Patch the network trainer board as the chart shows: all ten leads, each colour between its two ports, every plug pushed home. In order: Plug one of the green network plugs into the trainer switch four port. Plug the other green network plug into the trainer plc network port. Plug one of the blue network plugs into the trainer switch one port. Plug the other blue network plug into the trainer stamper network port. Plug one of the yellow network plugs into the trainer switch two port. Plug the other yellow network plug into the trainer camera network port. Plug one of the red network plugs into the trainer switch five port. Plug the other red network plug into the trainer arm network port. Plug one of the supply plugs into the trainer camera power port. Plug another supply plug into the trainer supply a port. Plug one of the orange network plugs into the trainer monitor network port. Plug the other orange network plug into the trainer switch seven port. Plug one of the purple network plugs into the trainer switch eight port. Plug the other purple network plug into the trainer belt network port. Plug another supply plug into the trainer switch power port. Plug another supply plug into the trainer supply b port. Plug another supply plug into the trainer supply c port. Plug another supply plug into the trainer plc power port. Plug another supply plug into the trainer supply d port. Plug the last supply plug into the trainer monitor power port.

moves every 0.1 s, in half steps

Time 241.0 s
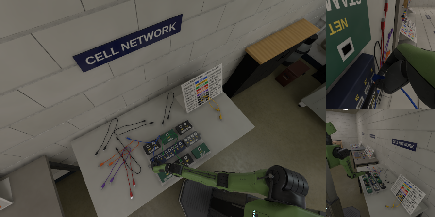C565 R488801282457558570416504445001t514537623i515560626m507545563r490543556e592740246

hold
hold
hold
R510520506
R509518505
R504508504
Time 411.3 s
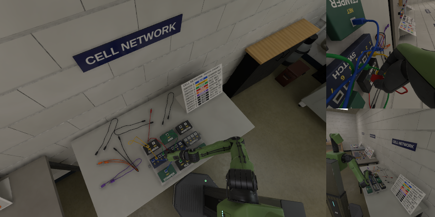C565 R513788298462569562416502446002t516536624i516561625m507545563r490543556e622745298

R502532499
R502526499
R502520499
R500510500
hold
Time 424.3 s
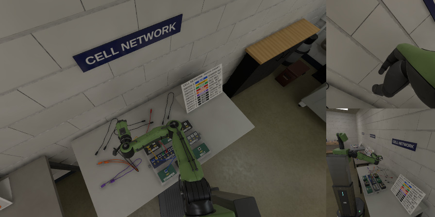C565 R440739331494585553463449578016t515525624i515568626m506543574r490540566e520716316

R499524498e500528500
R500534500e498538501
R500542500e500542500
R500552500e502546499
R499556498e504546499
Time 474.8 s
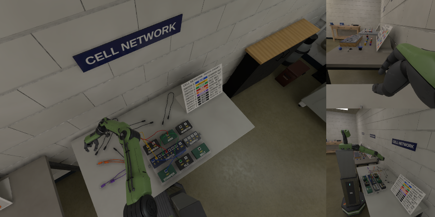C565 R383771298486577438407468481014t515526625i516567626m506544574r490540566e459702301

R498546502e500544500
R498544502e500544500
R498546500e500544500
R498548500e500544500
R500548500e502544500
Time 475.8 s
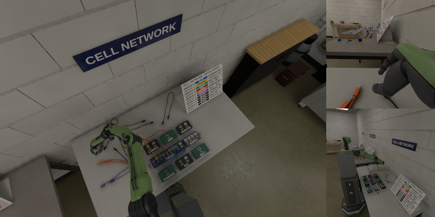C565 R383796298486577438407468480014t515526625i516567626m506544574r490540566e459727301

R498518500e498522500
hold
hold
R501500512493512493500
R499504524488522483500
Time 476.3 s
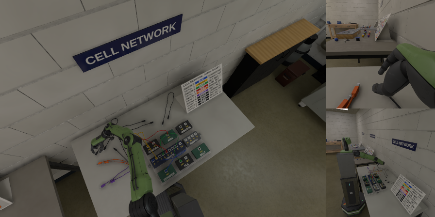C565 R382797300486576436405471486014t515526625i516567626m506544574r490540566e459730301

R499510526485526480500
R499512524484528482500
R501514522484528482500
R500516520484528482500
R500516518484528482500
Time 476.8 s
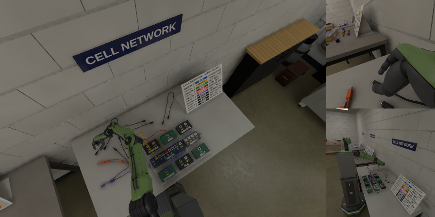C565 R382800306482568429402489515014t515526625i516567626m506544574r490540566e460732301

R500516518484526482500
R502516520484526482500
R502516518486526484500
R501510512491516489500
hold
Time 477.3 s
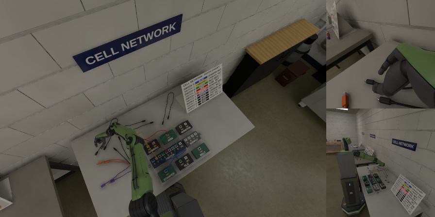C565 R382803310476562425406505534014t515526625i516567626m506544574r490540566e462733301

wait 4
R500500498
hold
hold
hold
R491508489502502502500
R483516480502504504500
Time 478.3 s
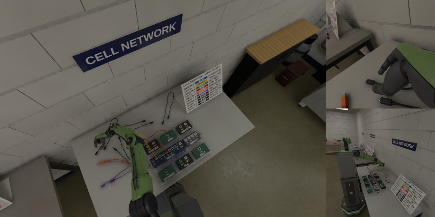C565 R381805309475562426406504535014t515526625i516567626m506544574r490540566e462734300

R481520474504504503500
R483518474504504502500
R485518476504504502500
R487518479504506502500
R492518485502506502500
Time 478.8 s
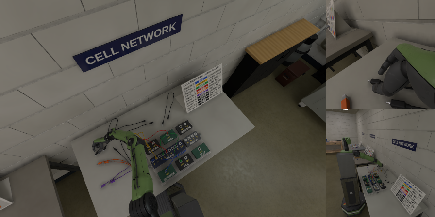C565 R377810303470564429408501539014t515526625i516567626m506544574r490540566e463736299

R495518489502506500500
R497514492502506500500
R500512496502504500500
R500506498
hold
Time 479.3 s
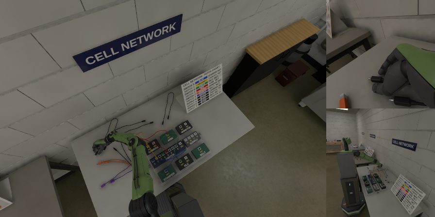C565 R376813301468565431409500542014t516526625i516567626m506544574r490540566e464739299

Rt499500500
hold
Rt499505500i500496500
Rt499506500i500495500
Rt499506500i500495500
Rt499505500i500494500
Rt499505500i500494500
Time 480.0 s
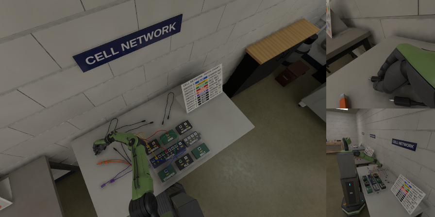C565 R376813301468565431409500542005t516532625i516561626m506544574r490540566e464739299

Rt499505500i500494500
Ri500497500
Rt500506498i501494498r500500499
Rt500511496i502489496m500500497r500500497
Rt500509497i502491497
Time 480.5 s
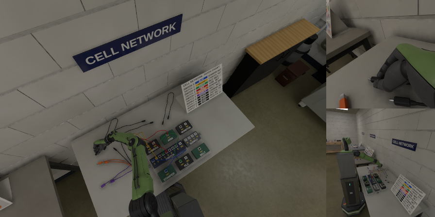C565 R376813301468565431409500542001t516535625i516557626m506544573r490540565e464739299

Rt500507498i501494498m500500497r500500497
Rm500500497r500500497
Rm500500497r500500497
Rm500500497r500500497
hold
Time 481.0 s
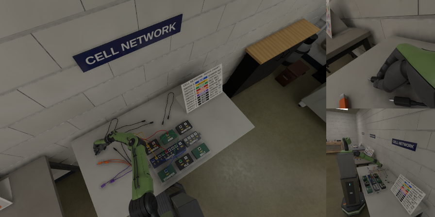C565 R376813301468565431409500542001t516535625i516558626m506544568r490540560e464739299

R500498500i501492497m500500497r500501498
R500490500500496500500t500508497m500500497
R498478500498494498500r500501499
R498464500494490497500m500500498r500501499
R498456500494488497500
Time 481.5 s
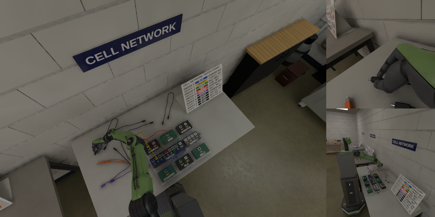C565 R376807301473564428407503537001t515535624i516557625m506544564r490542558e463735300

R490448499498484496500
R481444496504482500500
R471454491515482504500
R462468488525484507500
R460474485531484508500
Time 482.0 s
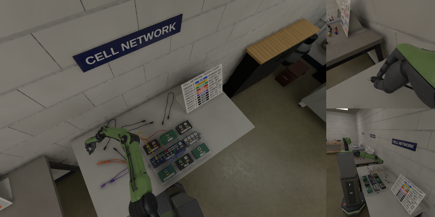C565 R369796300483572433403497522001t515535624i516557625m506544564r490542557e456724302

R460478485533484510500
R460478485531486510500
R460478485531488510500
R462480484533488510500
R464482482534486512500
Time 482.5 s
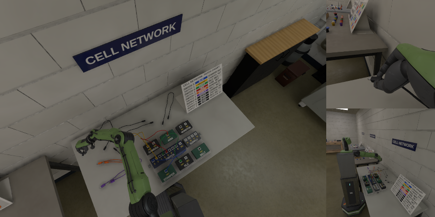C565 R358791297482588456402483506001t515535624i516557625m506544564r490542557e449715302

R465482480532488512500
R467484480531488510500
R471488479533488510500
R475490479533490510500
R477492479533490510500
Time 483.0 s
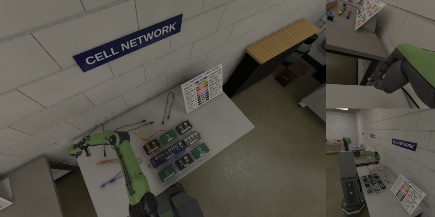C565 R350788292476596483404474489001t515535624i516557625m506544564r490542557e445709300

R481494478533490510500
R485496478533490510500
R489496477533492510500
R491494477533492508500
R495494478531492508500
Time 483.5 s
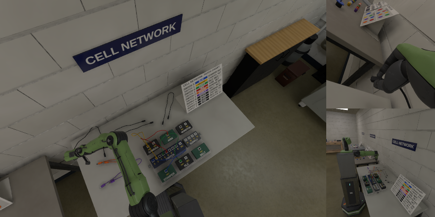C565 R346786287469594511408473472001t515535624i516557625m506544564r490542557e442705299

R499496488521494506500t502508498r500501499
R500498496
hold
hold
hold
hold
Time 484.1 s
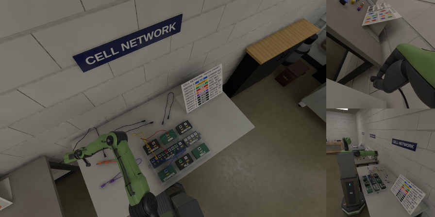C565 R346786286467593516409473468001t517535624i516557625m506544564r490543556e442705299

B498500500
B492500500
B484500501
B475500502
B466500502
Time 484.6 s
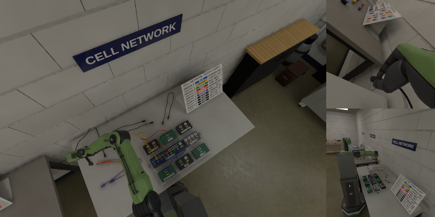C565 R351786288467593516409473468001t517535624i516557625m506544564r490543556e448705301

B458500502
Rt499508498 B452500503
B446500504
B440500504
B436500504
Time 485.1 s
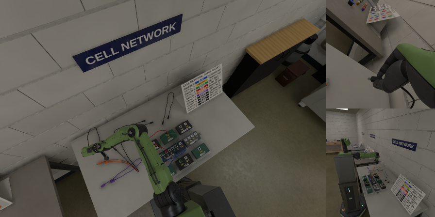C565 R376786297467593516409473468001t516535625i516557625m506544564r490543556e472705311

B433500504
B431500504
B430500503
B431500503
B432500504
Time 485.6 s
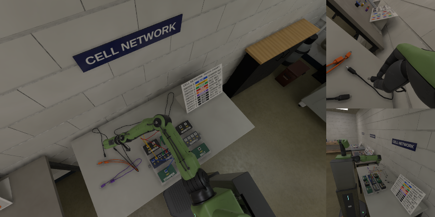C565 R410786310466593515410473467001t516535625i516557625m506544564r490543556e505705324

B434499504
B438499504
B443500501
B448500500
B455500502
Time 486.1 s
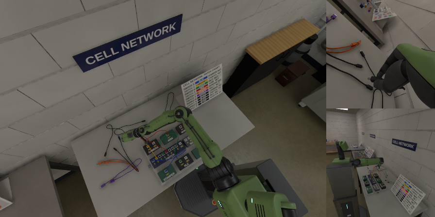C565 R439786321466593515410473465001t516535625i516557625m506544564r490543556e534705337

B462500502
B470500501
B478500501
Rt502508498 B487500501
B495500499
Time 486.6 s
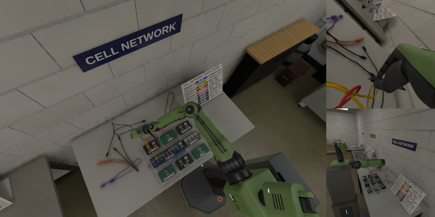C565 R452786326466593514410472465001t516535625i516557625m506544564r490543556e547705342

B499500488
B500500473
R502500502 B500500464
B500500469
B500500484
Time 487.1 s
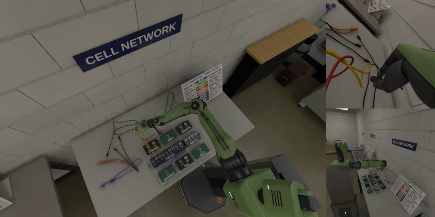C565 R461786341467593517408473473001t516535625i516557625m506544564r490543556e557705348

hold
hold
hold
hold
hold
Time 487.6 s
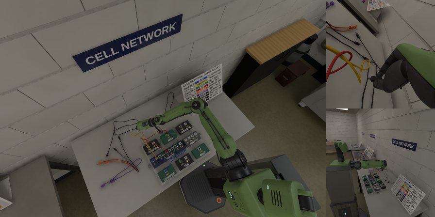C565 R461786341468593518408473473001t516535625i516557625m506544564r490543556e558705349

hold
hold
hold
hold
hold
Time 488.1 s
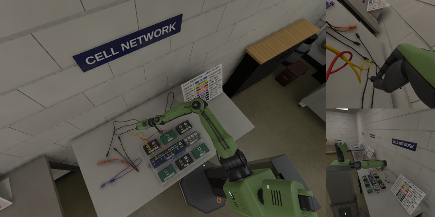C565 R461786341468593518408473473001t516535625i516557625m506544564r490543556e558705349

hold
hold
R499494484517498503500
R501488471531494505500t500508498
R504484467537492504500
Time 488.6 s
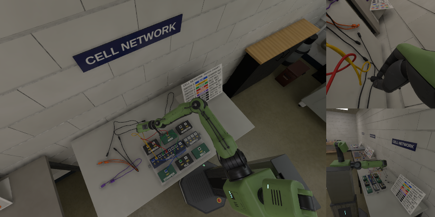C565 R461784338465589530409475467001t516535625i516557625m506544564r490543556e557704348

R509482468537492504500
R513482467537492504500
R517480469537492504500
R521476468537492502500
R526474465536492500500
